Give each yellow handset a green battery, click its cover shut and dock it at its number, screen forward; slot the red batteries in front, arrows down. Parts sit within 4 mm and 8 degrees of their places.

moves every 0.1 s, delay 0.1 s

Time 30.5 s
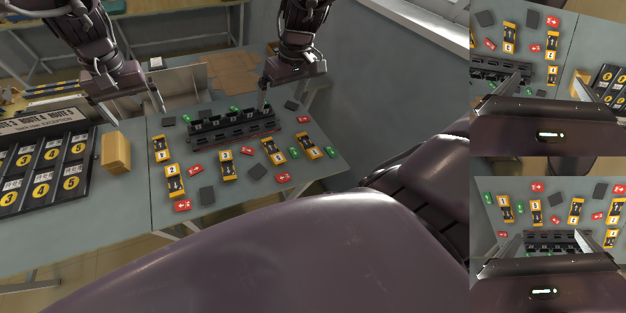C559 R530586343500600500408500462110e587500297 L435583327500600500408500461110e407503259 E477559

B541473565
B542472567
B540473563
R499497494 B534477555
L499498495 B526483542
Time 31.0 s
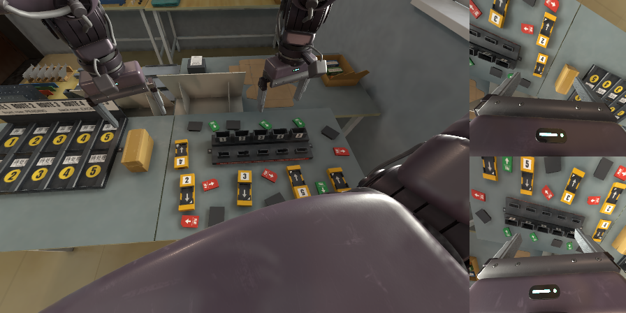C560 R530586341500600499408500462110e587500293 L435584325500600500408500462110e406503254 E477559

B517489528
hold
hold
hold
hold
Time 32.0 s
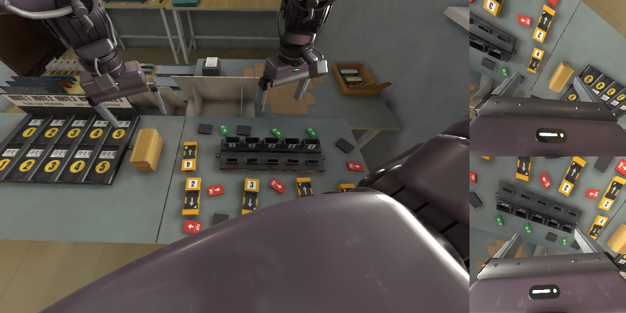C559 R530586342500600500408500462110e588500294 L436584325500600500408500462110e407503255 E477559

hold
R501499499
R502499501
R505498503501501501500 L499501500
R509497503
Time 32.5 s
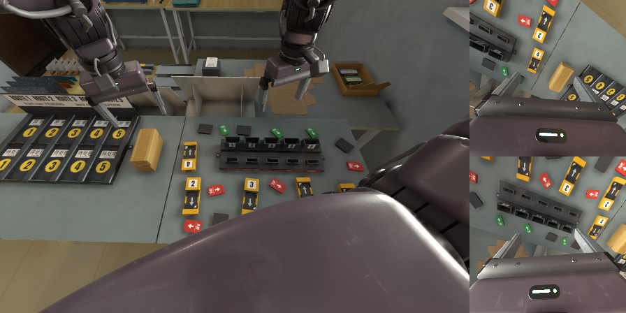C559 R531586343499600500407499462110e589501294 L436584326500600500408500461110e407503256 E477559

R513497503501501501500e506500494
R516496504502501502500e507500492
R518495505502502502500e510503492
R520496506502502503500e512505492
R523498506503501503500e514506490
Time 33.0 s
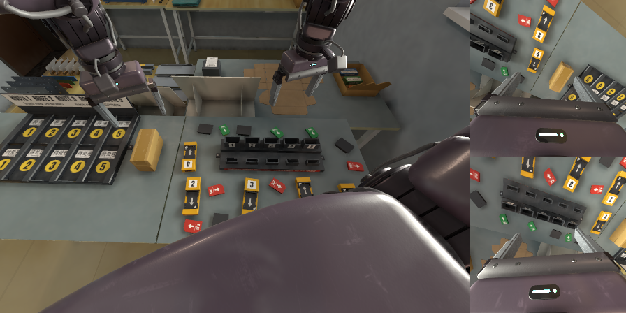C559 R541584346495600503407496465110e595503289 L436584326500600500408500462110e407503256 E477559

R524499505503501503500e515508489
R525500504502501504500e515510488
R525502503502500505500e516512488
R525504501502500505500e517514489
R523507500502499505500e517517490
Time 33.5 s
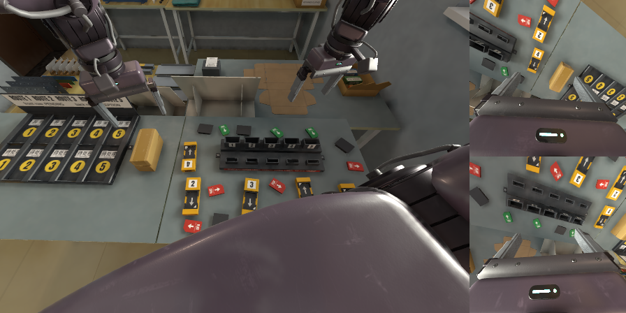C559 R554585349486599507407490465110e606510281 L435584326500600500408500461110e406503256 E477559

R520511499501498506500e516520491
R517514499501497507500e516523492
R513517497501495507500e515525494
R508520496501494507500e514527496
R503522496501493507500e512529500
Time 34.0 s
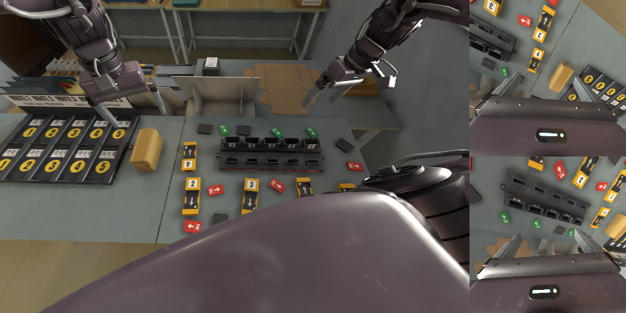C559 R563594349472596507412478458110e615523275 L435584326500600500408500461110e406503256 E477559

R497523495501491507500e510531503
R490525494501489507500e507531506
R485525495502487507500e504533510
R480524495502485506500e502534514
R475523495503484505500e499532517
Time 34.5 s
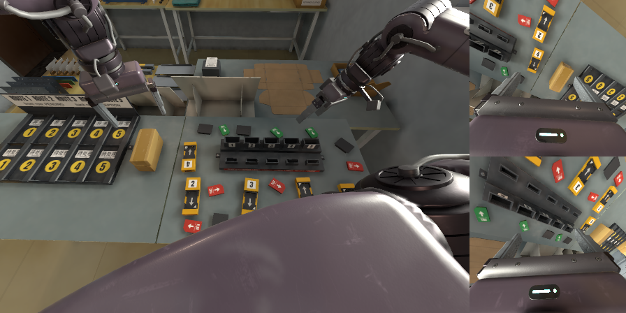C559 R557608347458591502428468439110e618539278 L435584326500600500408500461110e406503256 E477559

R472522495503483505500e496527519
R470519496504481504500e492522523
R469517495504480503500
R469515495505479502500
R470514495506479501500e486512525 Le502501503
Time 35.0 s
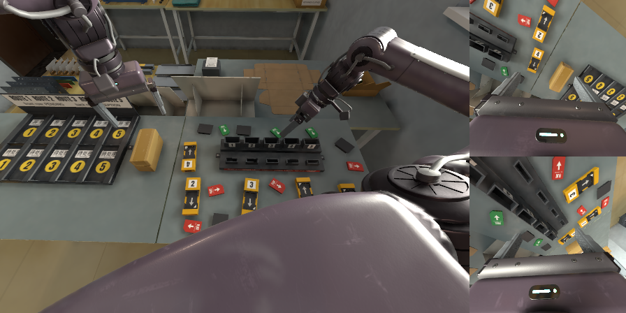C559 R541619345453588491458469415110e614551289 L435584326500600500408500461110e406503256 E477559

R472511496506479499500e485505526
R473508497508477498500e483501528
R477508497508477497500e482499527
R483506499507479496500e482495524
R487505500507480495500e482491522
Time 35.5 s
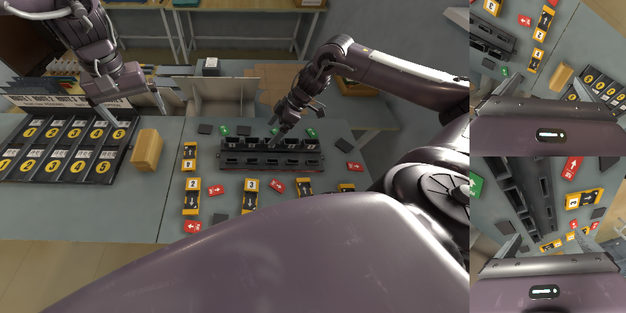C559 R529625344462591485495481402110e606552302 L435584325500600500408500462110e406503256 E477559

R492503502508481494500e483488519
R496500504508482494500e484487517
R499499505507484493500e482485516
R502499506507485492500e484482514
R504497507507486492500e486483511
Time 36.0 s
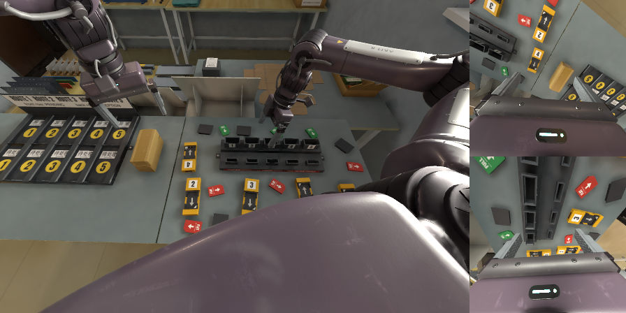C559 R527625348478597488526494404110e598544310 L436584325500600500408500462110e406503256 E477559

R506496508506488493500e486482509
R508496508505489493500e487484508
R508494508505490493500e488487507
R508494508505492494500e489486505
R508494507505493494500e490486504
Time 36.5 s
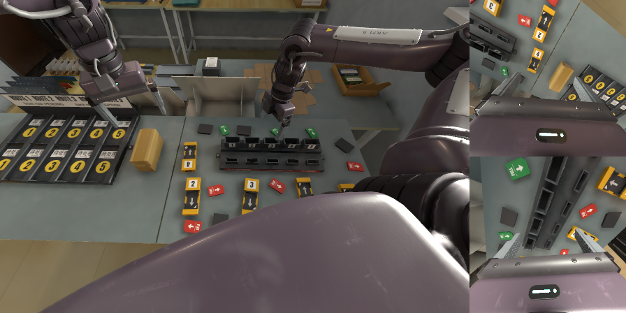C559 R531623353493600495545499411110e593535313 L436584325500600500408500462110e407503256 E477559

R508494506504494495500e492489503
R506495504503496496500e492491503
R504496503502497497500e493494503
R503497502501498498500e494496503
hold
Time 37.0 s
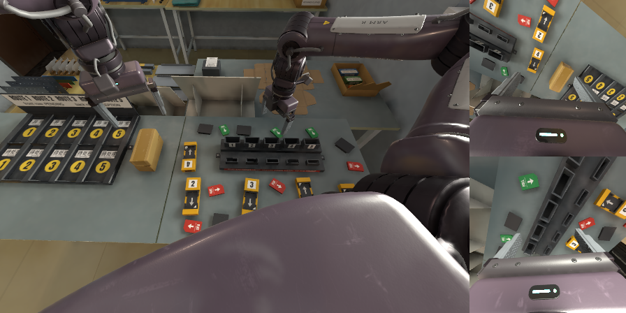C559 R535621356500600499552499414110e591531313 L436584325500600500408500461110e407503256 E477559

hold
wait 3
R499498497
hold
R499498497
hold
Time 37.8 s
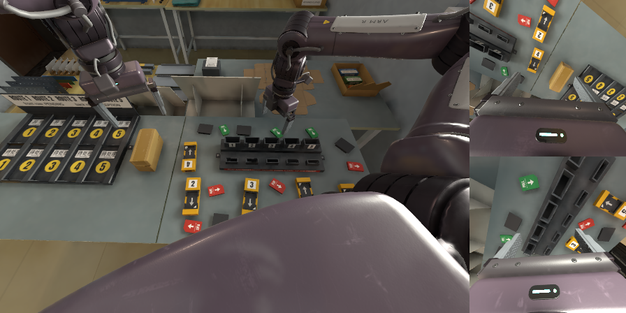C559 R535621356500600499552499414110e591531313 L436584325500600500408500462110e407503256 E477559

hold
R500499499
R500496499e497496502 L500496498e502497503
R500490499e497490502 L500490498e502491503
R499485498e497485502 L499485498e502487503
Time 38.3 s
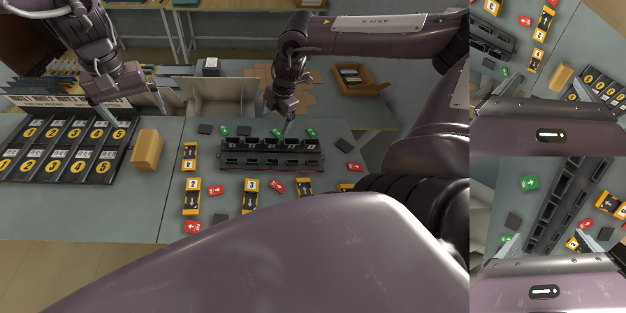C559 R535621356500600499552499414110e591531313 L436584325500600500408500461110e407503256 E477559

R499486498e497486502 L499486498e502488503
R499492498 Le502494503
hold
hold
R500499499
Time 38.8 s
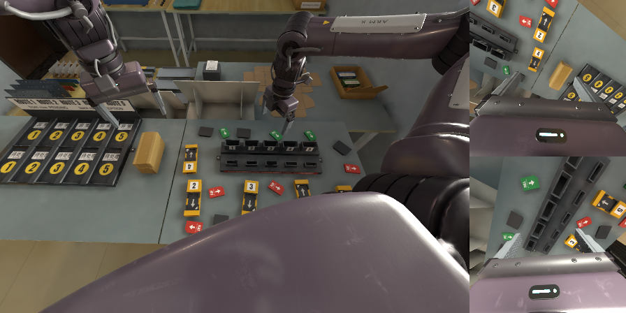C559 R534621356500600499552499414110e591531313 L436584325500600500408500462110e407503256 E477559

hold
E501500
E517497
E544491
E570485
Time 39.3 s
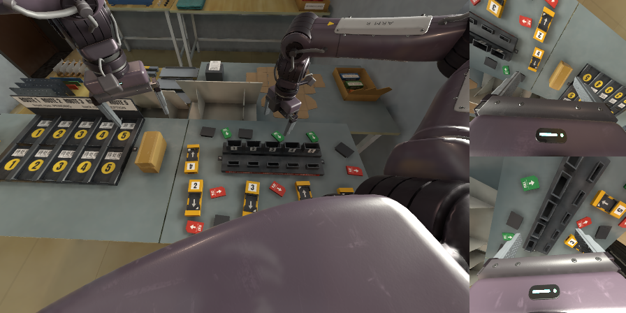C559 R543621353500600499546499411110e596531306 L442584329500600500405500468110e409503262 E481558

E581482
E570485
L499499498
hold
hold
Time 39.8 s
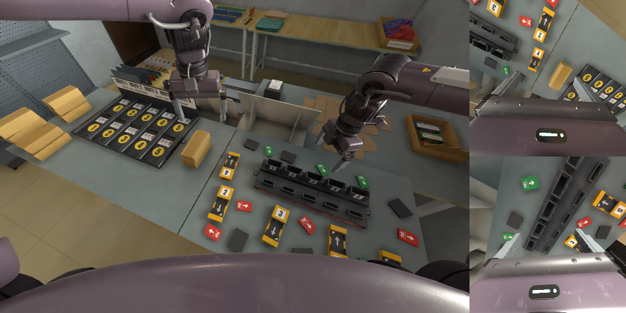C555 R579623331500600499516499401110e616532270 L476585341500600500400500499110e423505287 E500554

hold
hold
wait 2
R504498499500497500460
R512498499500492500460
R528504498501484500460
